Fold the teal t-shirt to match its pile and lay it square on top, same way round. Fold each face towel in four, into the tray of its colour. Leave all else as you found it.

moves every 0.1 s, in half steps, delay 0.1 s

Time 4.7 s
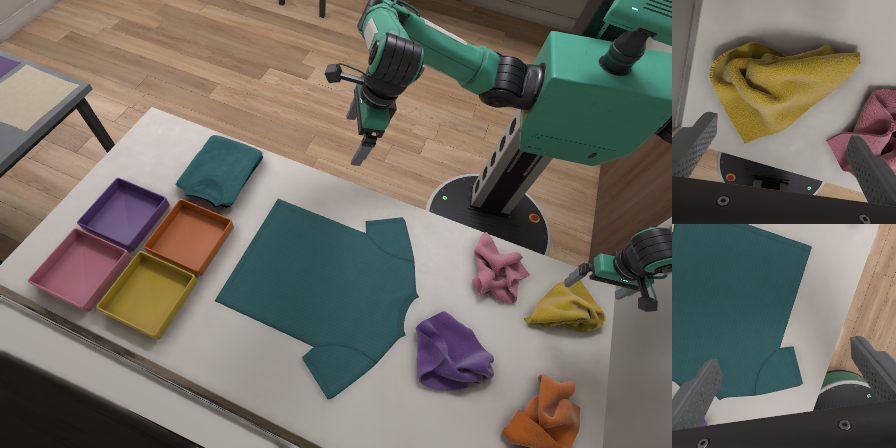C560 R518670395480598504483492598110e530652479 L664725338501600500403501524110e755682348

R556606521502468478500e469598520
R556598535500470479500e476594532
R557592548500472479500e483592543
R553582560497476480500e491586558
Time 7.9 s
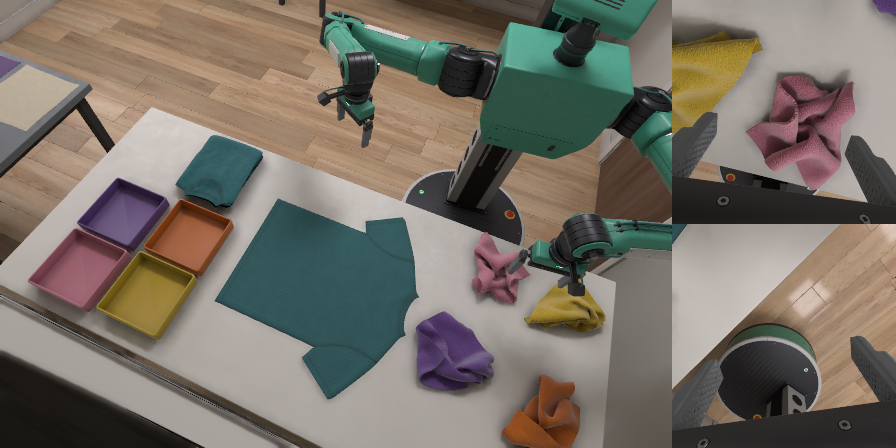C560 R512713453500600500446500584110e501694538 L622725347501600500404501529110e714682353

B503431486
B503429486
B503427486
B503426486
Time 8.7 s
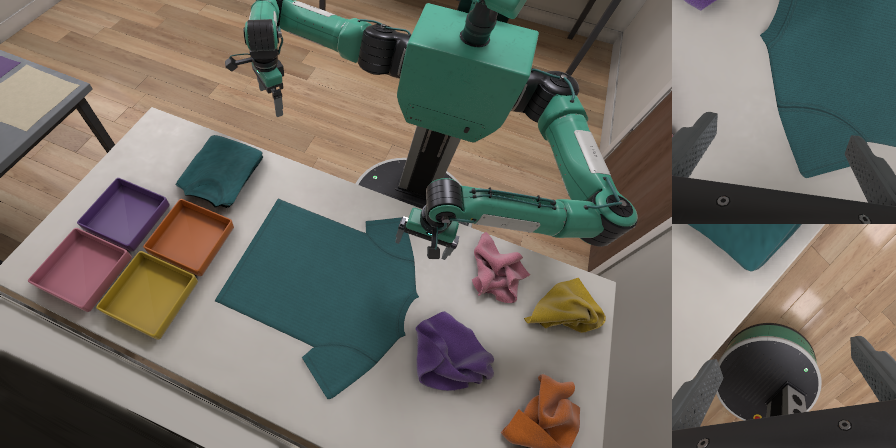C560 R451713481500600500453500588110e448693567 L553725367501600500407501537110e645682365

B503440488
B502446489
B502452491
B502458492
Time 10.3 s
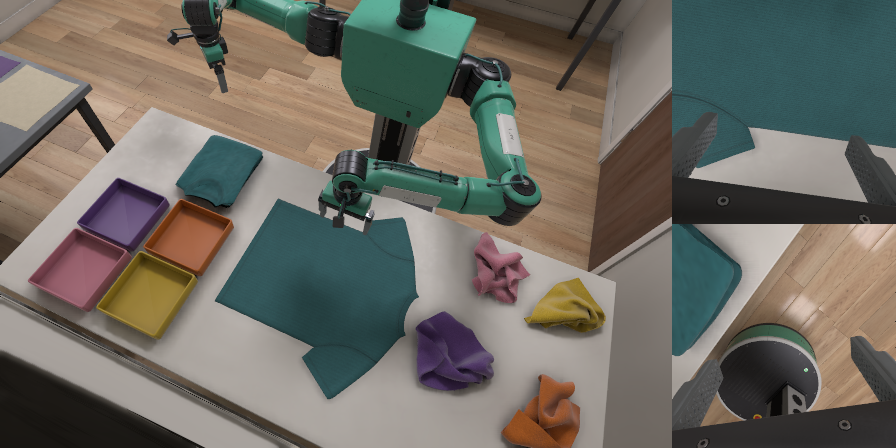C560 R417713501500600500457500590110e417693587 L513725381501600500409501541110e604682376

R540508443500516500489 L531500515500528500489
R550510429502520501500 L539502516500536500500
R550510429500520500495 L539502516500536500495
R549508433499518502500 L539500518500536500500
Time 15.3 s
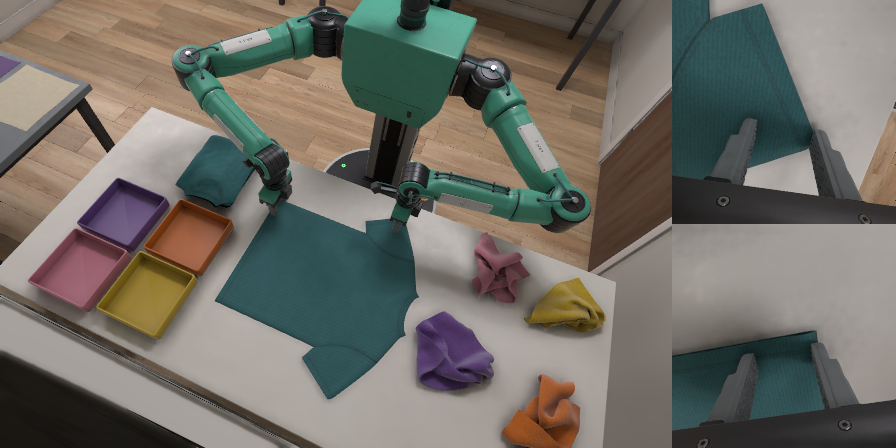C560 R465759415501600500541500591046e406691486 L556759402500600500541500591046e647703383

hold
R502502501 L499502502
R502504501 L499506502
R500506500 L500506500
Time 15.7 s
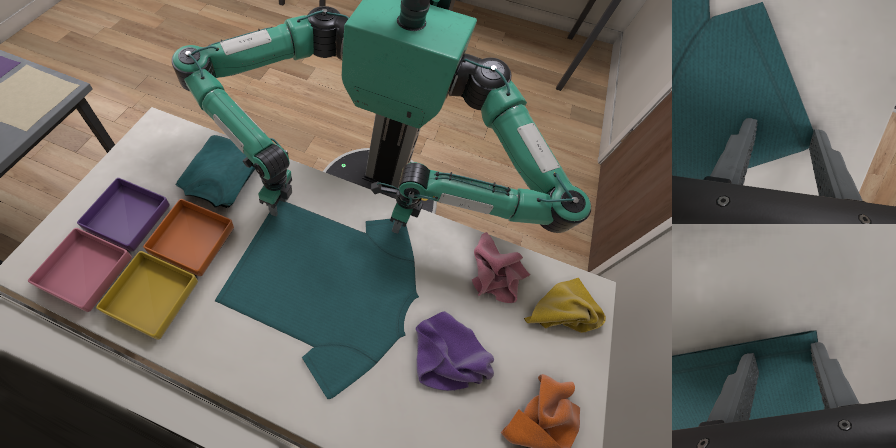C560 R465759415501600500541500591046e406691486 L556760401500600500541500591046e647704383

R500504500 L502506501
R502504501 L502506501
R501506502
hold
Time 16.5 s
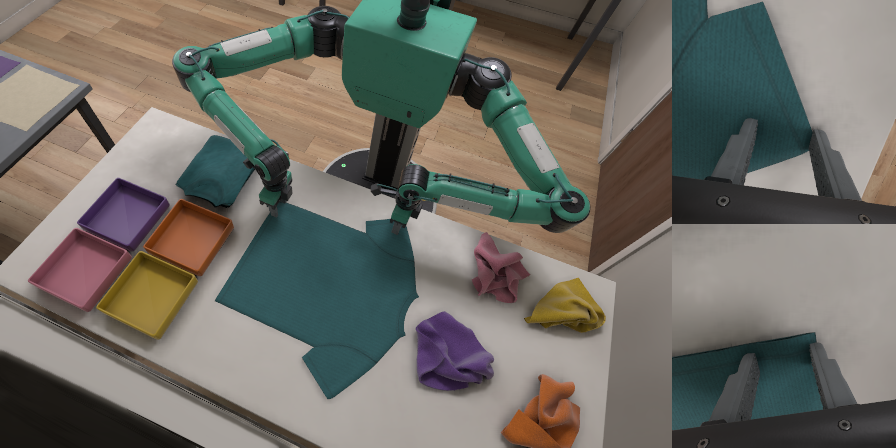C560 R465760414500600500541500591036e407692485 L555760401500600500540500592036e646704383

R497504495500498500490 L500504494500500500490
R497504495 L498504493
R497504495502502501495 L498504493500500500495
R497504495 L498504493
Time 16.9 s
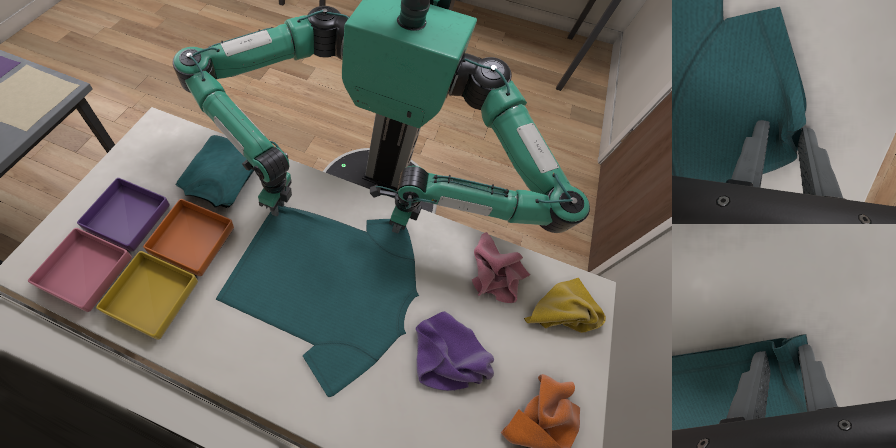C560 R464760413500600500540500592021e407692484 L555760399500600500540500592021e646704383

R497504495500500500494 L497504495500500500494
R497504495 L497504495
R497504495501500498493 L498504493500500500492
R496504493501500498493 L497504491500500500492
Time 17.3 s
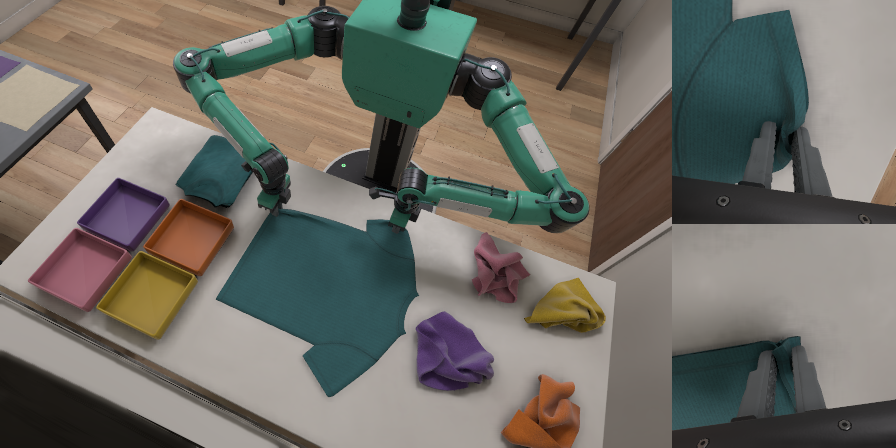C560 R464760411500600500540500592007e407692484 L554760398500600500540500592006e646704383

R496504493500500500495 L497504491498500499495
R497504495
R499504498
hold
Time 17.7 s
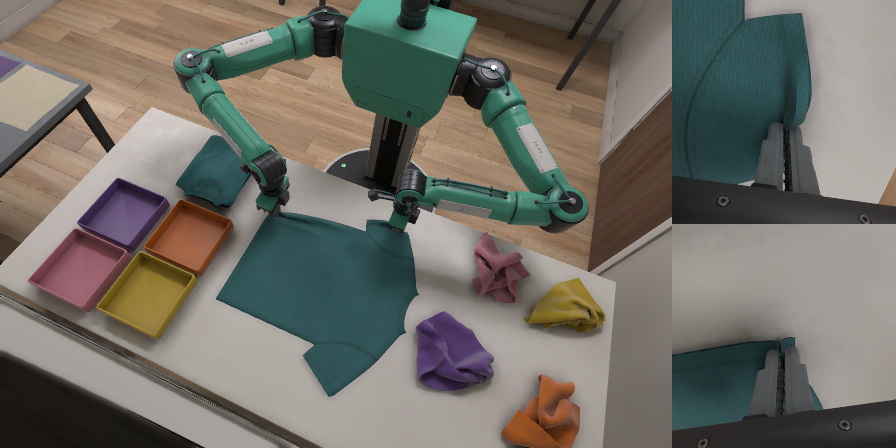C560 R463760410500600500540500592003e407692483 L554760397500600500540500592003e645704383

hold
hold
R500500500502500499500 L499492498503500497500
R500496500505500497500 L497480495506502495500
R498494499507502498500 L496470493507502498500
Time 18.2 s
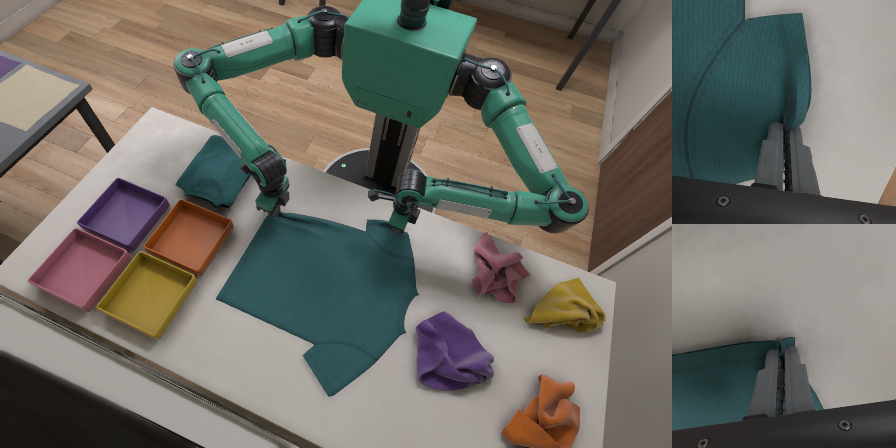C560 R463760410501600501540499592003e408692483 L554759396501600501540498592003e644703382

R500488500507502498500 L497466491507500498500
R500486500507500496500 L495462488507500496500
R501486498509498497500 L492462485509500497500
R499486498509500497500 L490460478509500497500e486478492
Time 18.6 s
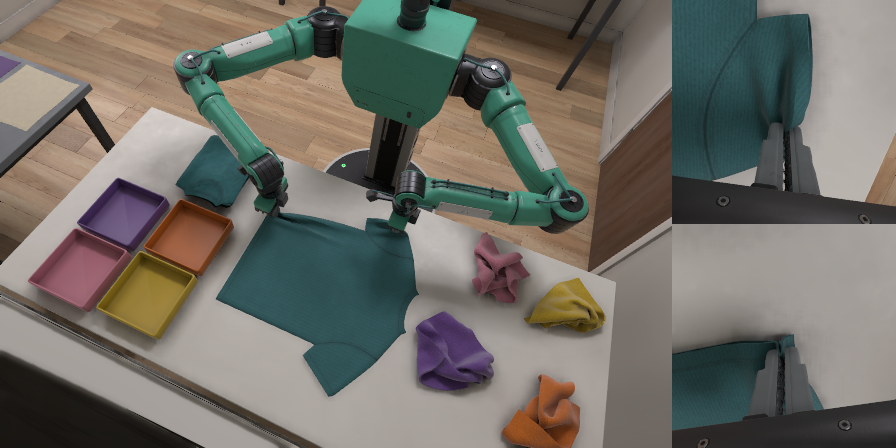C560 R463758409503600507540493591003e409691481 L552752394503600507541493591003e643700381

R499486496509500497500 L489462474509500497500
R497486495510500495500 L488462469510500495500
R497486495510500495500 L485462466510500495500
R497486495510500495500 L483464459510500495500
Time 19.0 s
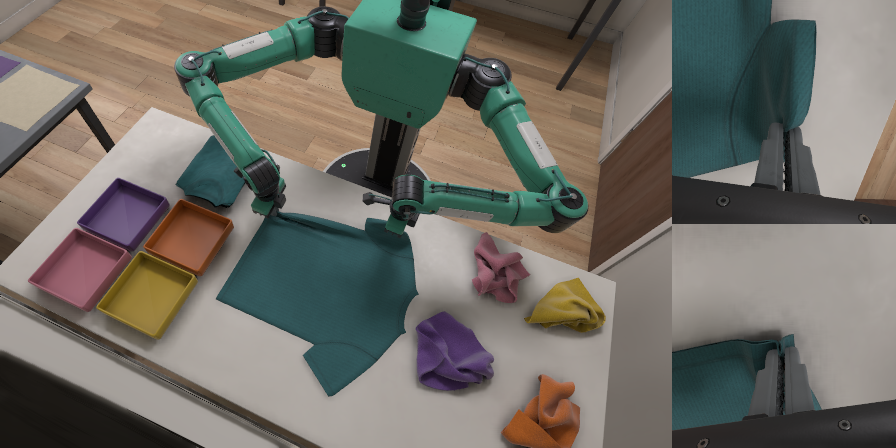C560 R462755408506599515540484590003e410690478 L549744386507599515540483590003e638696379

R498486493512500495500 L480468456510500495500
R496488493512500495500 L479472452510500495500
R497488491512500495500 L478474448510500495500
R497490491512500495500 L479482446512500495500e453484490
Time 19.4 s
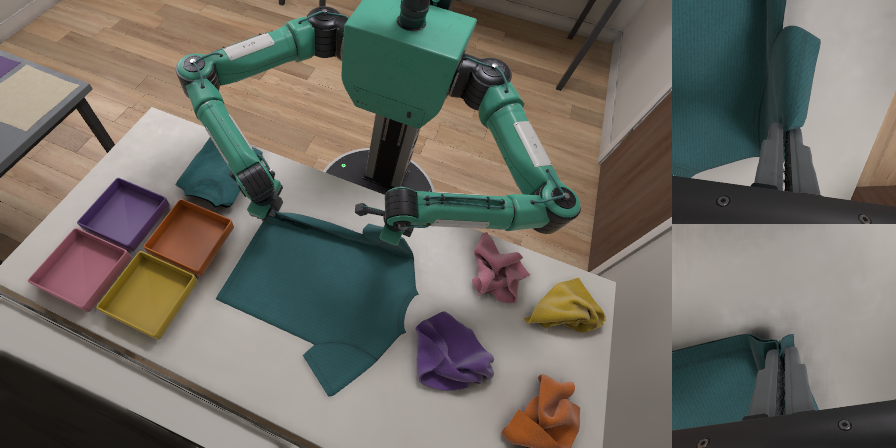C560 R462753406510597523539475589003e412690475 L545738376511597523539475589003e630694377

R497492491512500495500 L477488445512500495500e455466491
R497494491512500495500 L477492445509500497500e448472491
R496496493512500495500 L475498445509500497500e444478492
R495496490510500495500e510500488 L477504445512500495500e439478494
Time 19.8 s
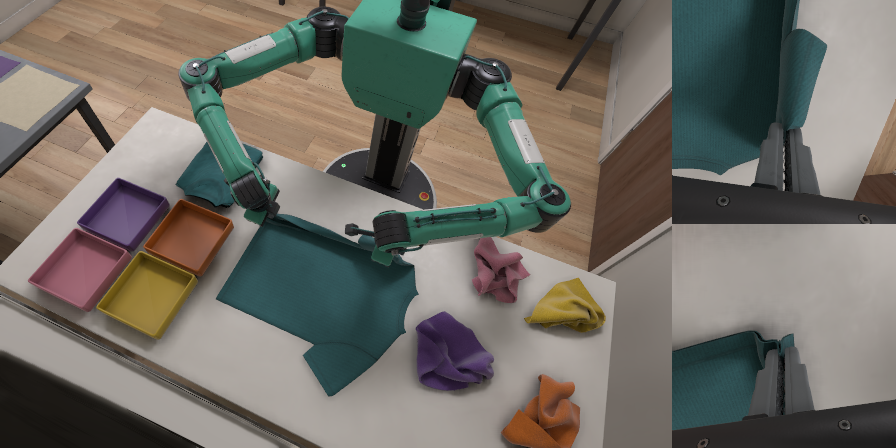C560 R461751404513594530538467586003e414690471 L540736365513594530538467586003e620688376

R496502493512500495500e518504474 L478510448510500495500e437490496
R497502491512500495500 L479516452510500495500e436508498
R498500491512500495500 L480520454510500495500e434512499
R497506495509500497500 L483528459509500497500
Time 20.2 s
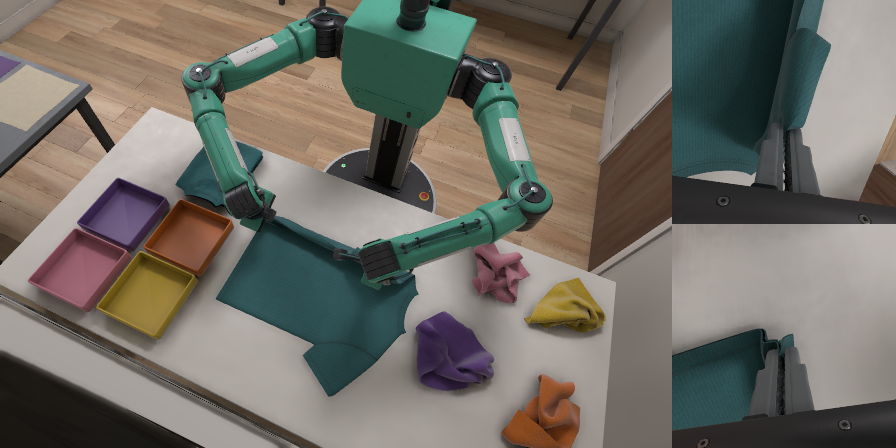C560 R460752401517591538537459583003e417691467 L535739354517591538537458583003e608687375

R497506495509500497500 L484530462509500497500
R497506495509500497500 L486530469507500496500
R499506496509500497500 L489532474508502494500
R499506498509500497500 L492534479507502496500
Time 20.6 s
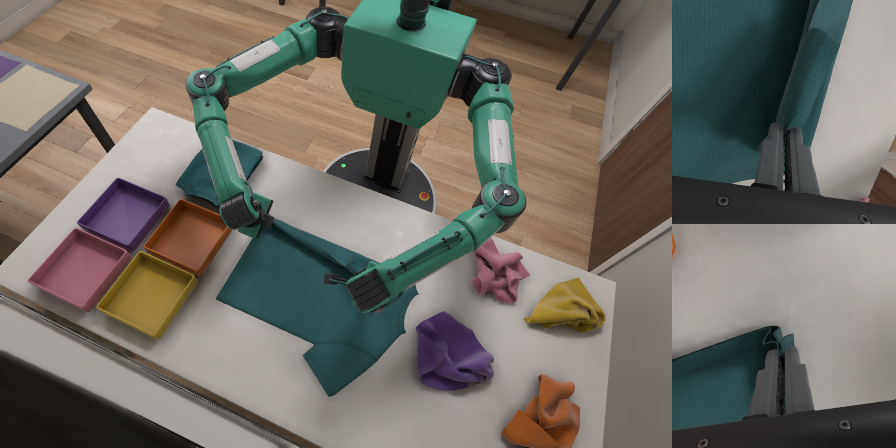C560 R459754400520587545535451580003e420693464 L531746346520587545535450579003e595692377

R501508498509500497500 L493534481507500496500
R500508500509500497500 L496532486507500496500
R500508500507500496500e515500484 L497530491507500496500
R500506500507500496500e515494484 L498528493505500497500
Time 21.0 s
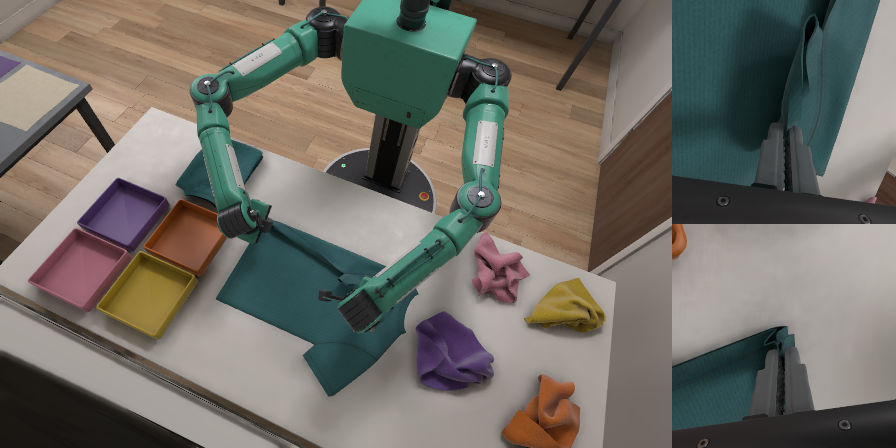C560 R459755399522584550534446577003e423694461 L530752342522584550534445576003e584696379

R500504500507500498500 L499524496505500497500e442518520
L502514501
hold
L505500506
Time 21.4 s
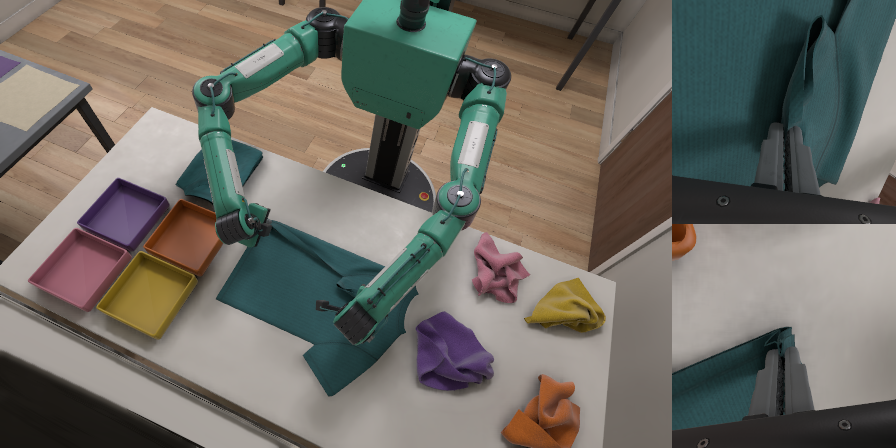C560 R458757399523582553533442575003e424693459 L529757341523582553533442575003e579698381

hold
hold
hold
R502496501491500503521 L501494502493500504521
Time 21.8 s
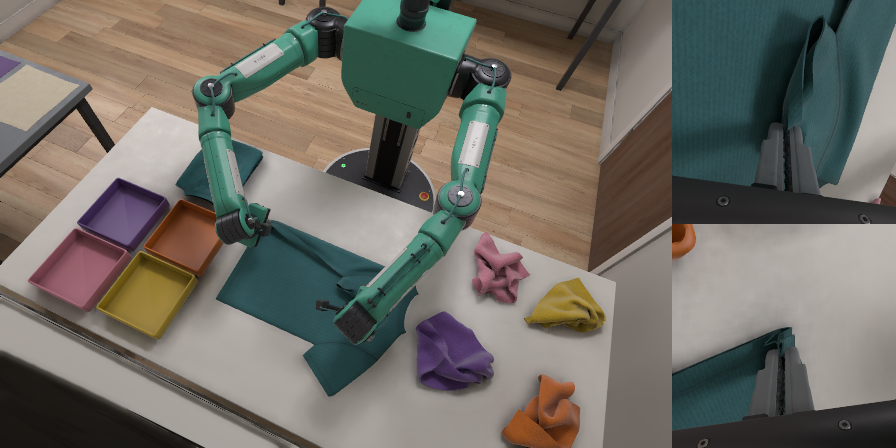C560 R458757399523582553533443575003e424693459 L529757341523582552533443575003e579698381

R501492498481500507500 L501492502483500508500
R501492498481500507500 L504492501481500509500
R499496496484500506500 L502496499483500508500
R494502486479500508500 L495500488480500511500
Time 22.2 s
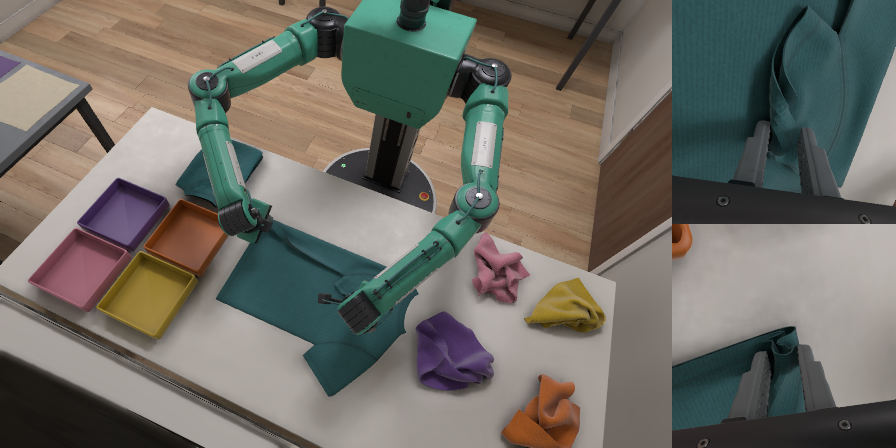C560 R458756398519589542536454581024e421691463 L530756340519589542536454581024e590696378

R488502476471500512500 L490500478473498513500
R490500472468500516500 L489498474468498516500
R490498472468500516500 L489498474468500516500e533484495
R487500473473500513500 L489498474473500513500
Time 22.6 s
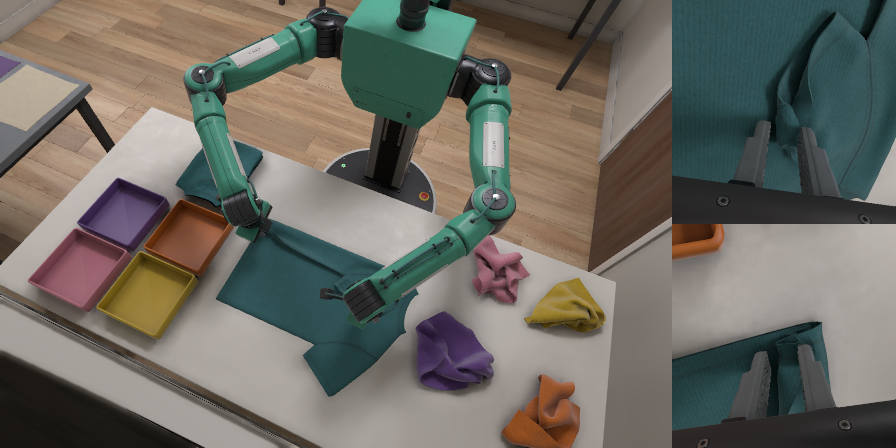C560 R456756392510597522539476589024e418688466 L527756335509597522539476589024e598693376

R487500473479500508500 L488500476479500508500
R487502473481500507500 L490502476481500507500
R489498474481500507500 L490500476481500507500
R490498476483500508500 L490498476483500509500
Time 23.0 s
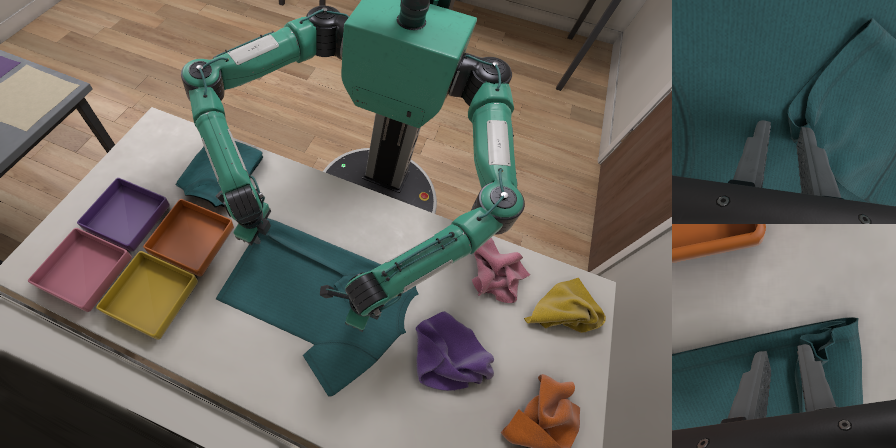C560 R453757386504600508540491591024e417687468 L525757329504600508540491591024e601692376

R490494476483500508500 L490494478483500508500
R491476481488500505500 L494476486
R494456486 L498456493495500503500
R495446488 L499444496
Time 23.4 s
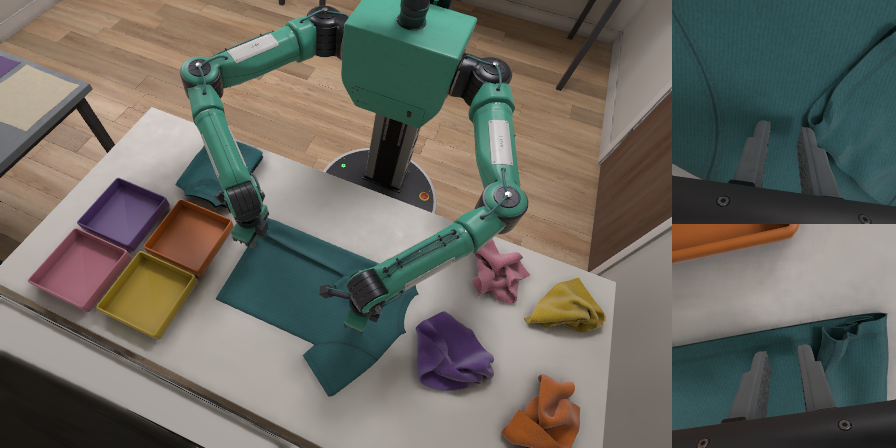C560 R451751381500600500540500591024e416684468 L523751326500600500541500591024e602690376

R499444489500500500505 L501444498500500500505
R507438490 L503440509e496470501
R515432492500500500505e515466486 L508430521500500500505e509464498
R521428494 L513426527e520462502
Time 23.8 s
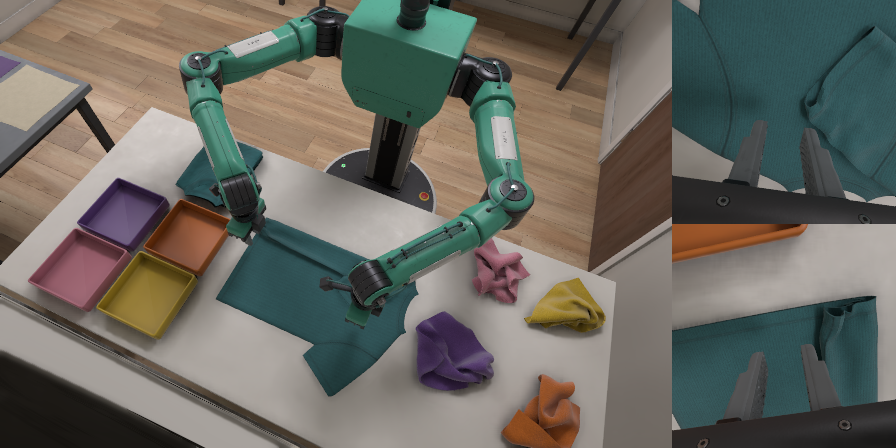C560 R452738379500600500540500591034e418679467 L524738328500600500541500591034e604683376

R523424494500500500506 L515426527500500500506
R521426494 L512428529
R517432492 L511432526
R513458498 L508456517
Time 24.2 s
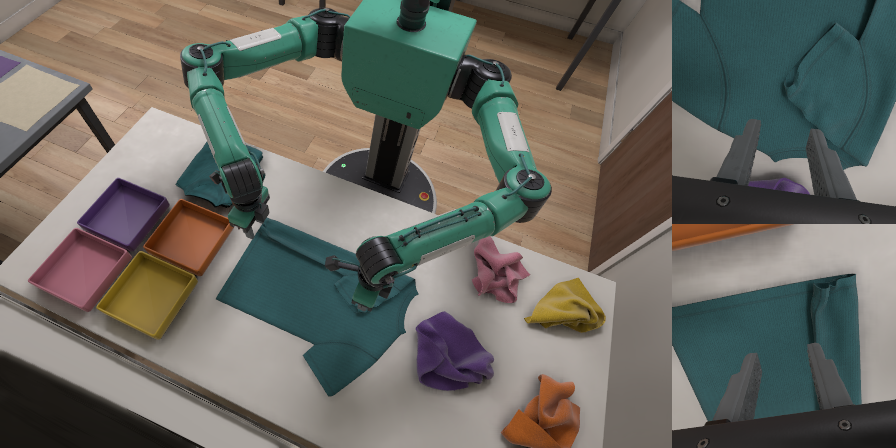C560 R456725378500600500540500591040e421672465 L526725332500600500540500591040e608676376

R506482500 L504484507
hold
hold
hold
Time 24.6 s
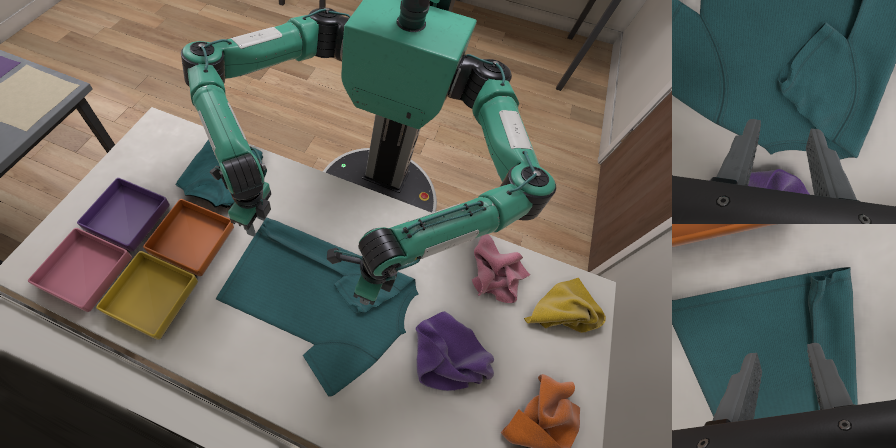C560 R457723377501600500540500591040e421671464 L526723333500600500540500591040e609675376

hold
L501496504
R501498504 L501496504
hold
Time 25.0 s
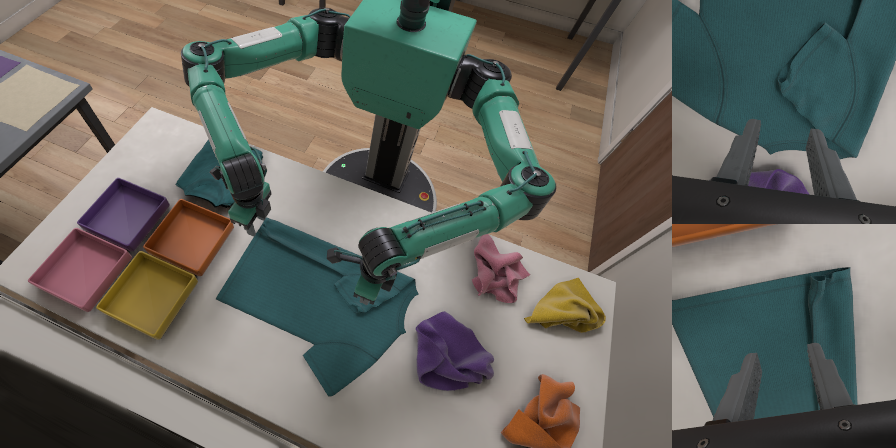C560 R457723377501600500540500591040e421671464 L526723333500600500541500591040e609675376

R501498502
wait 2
B503500500
B511500500
L502498501 B523500500
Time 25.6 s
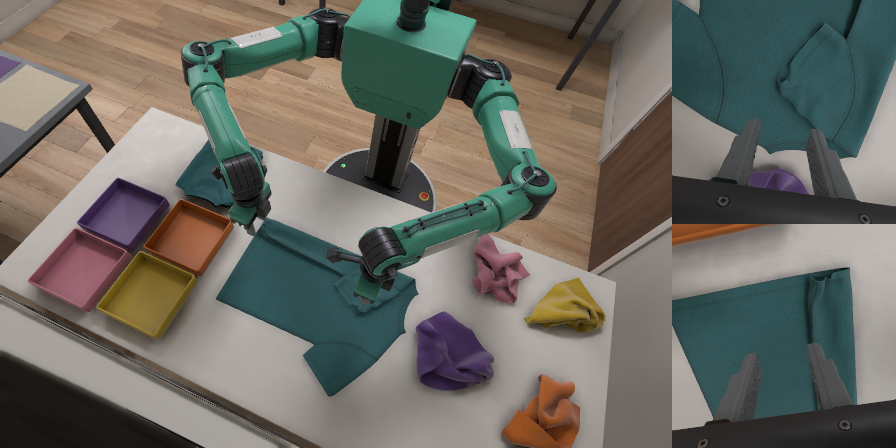C560 R457723377500600500540500591040e421671463 L526723333500600500540500591040e608675375

B534500500
B542501500
B546501500
B545501500
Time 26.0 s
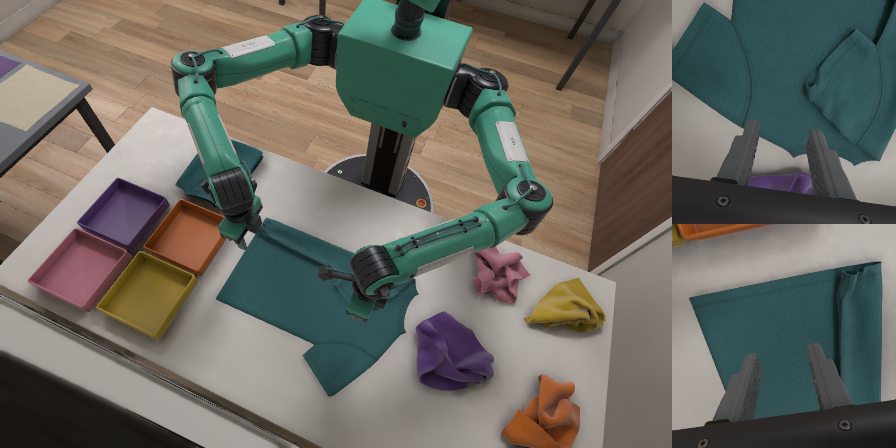C560 R450723363501600500540500591040e414671447 L520723319500600500540500591040e602675359

B540500500
B531500500
B520500500
B509500500
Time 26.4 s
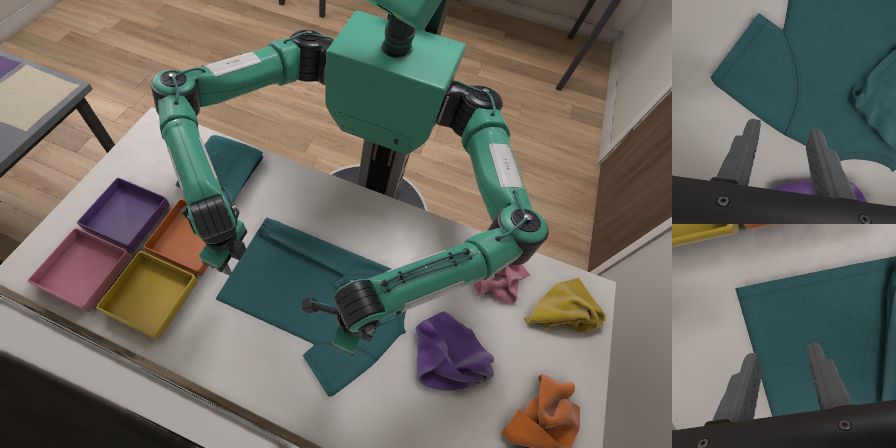C560 R444724348501600500540500591040e408671436 L513723304500600500541500591040e597675347

hold
hold
hold
hold
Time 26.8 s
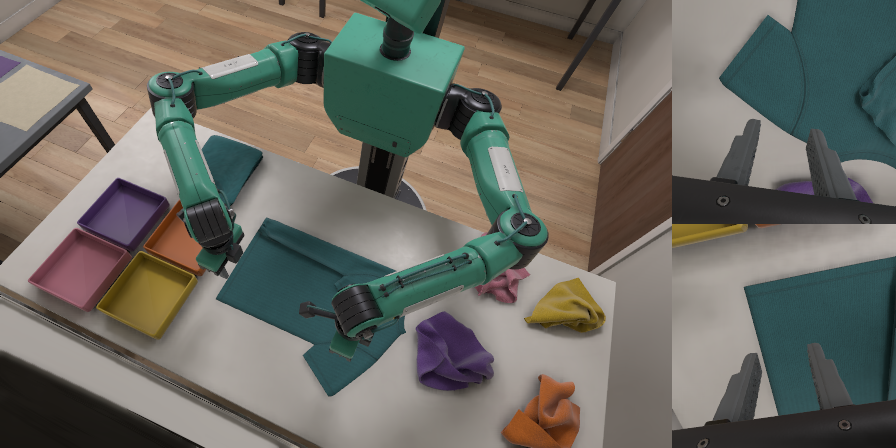C560 R444723348500600500540500591040e408671435 L513722304500600500541500591040e596675347

R492524498 L494524484
R486546498500500500497 L488546471500500500497
R483562495 L482562463
R483560493500500500497 L482562463
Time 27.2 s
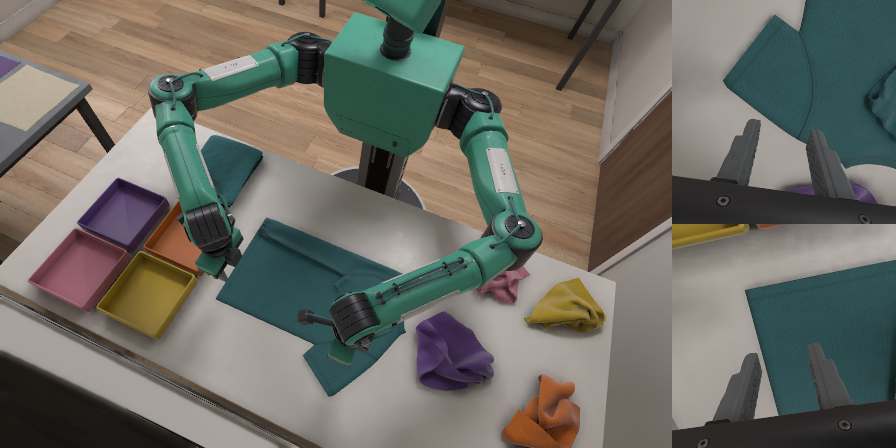C560 R441731347501600500541500591037e408675435 L511731299500600501541499591037e591679346

R485558495 L484560464
R485556495 L484558464498500501497
R483558495 L484558464
R483554495 L485554466e441530508
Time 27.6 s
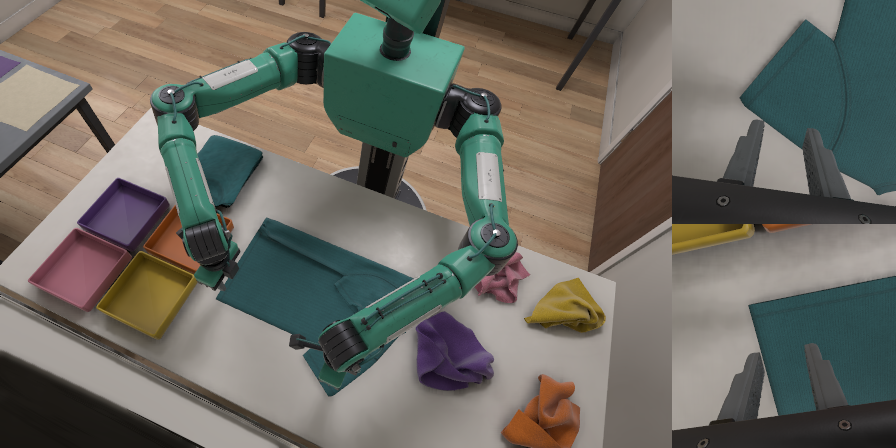C560 R438742346501600500541500591036e407681434 L508742292500600500541500591034e582687347

R490534499 L492534479e457514506
R498510501 Le480504504
hold
hold
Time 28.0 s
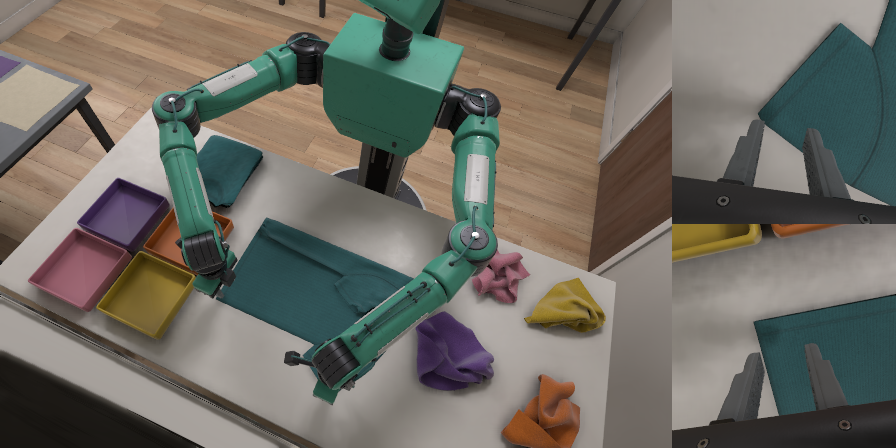C560 R436749345501600500541500591036e407684434 L506748288500600500541500591034e578688348

hold
hold
R502498501 L499500502
R502498499
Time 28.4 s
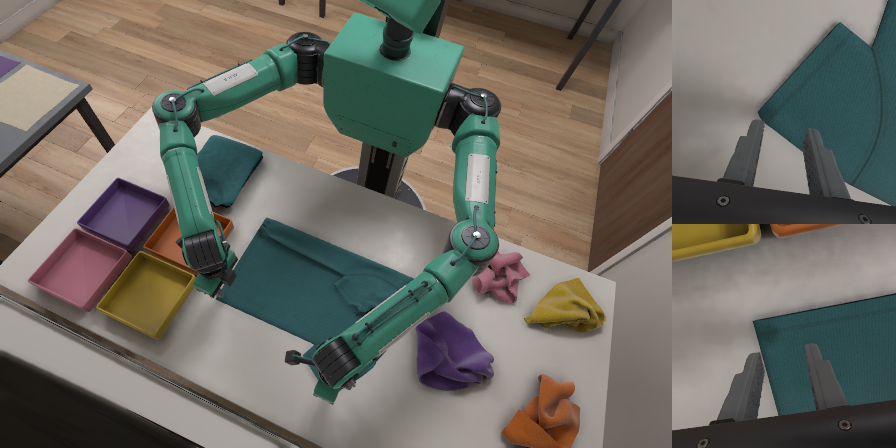C560 R436749345501600500541500591036e407684434 L506749288500600500541500591034e578688348

hold
hold
hold
R499516504499500502500 L502514501
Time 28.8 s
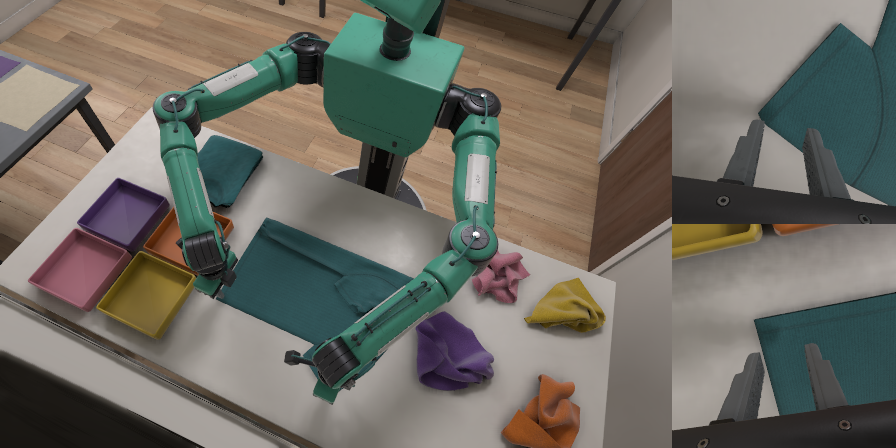C560 R436749345500600500541500591036e407684433 L506749287500600500541500591034e578688348

R497532503 L504532501
R497542503 L504544501
R498538501 L506538502
R499528502 L503526503
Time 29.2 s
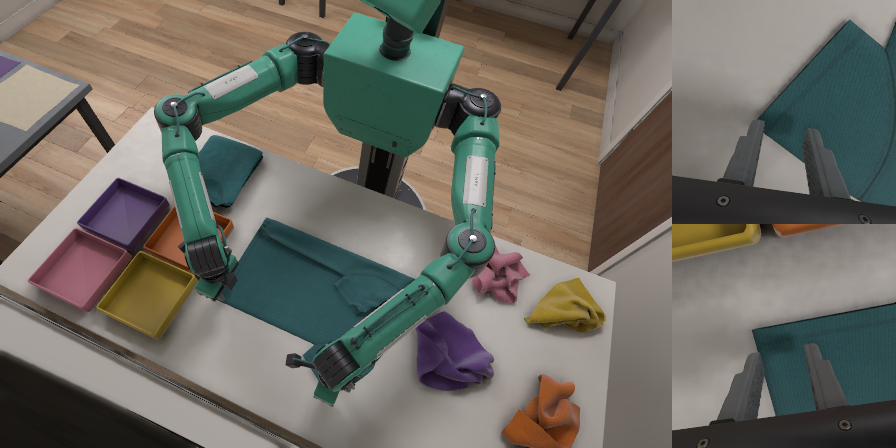C560 R435757345500600500541500591036e407688433 L506757287500600500541500591034e577693348

R501514502 L501512502500498500500
R501506502 L501506502
R499506502 L503508503
R499508502 L501508502
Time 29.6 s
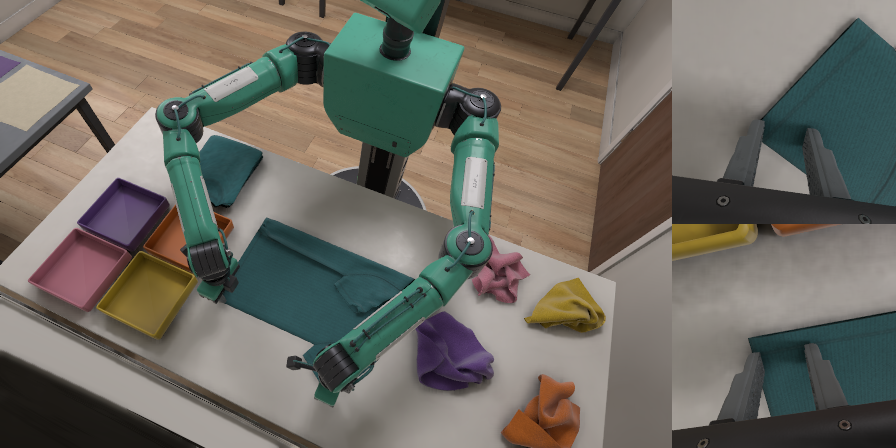C560 R435759345500600500541500591036e408689433 L506759287500600500540500592034e577694348

R501508502 L501508502
R501504502500500500497
hold
hold
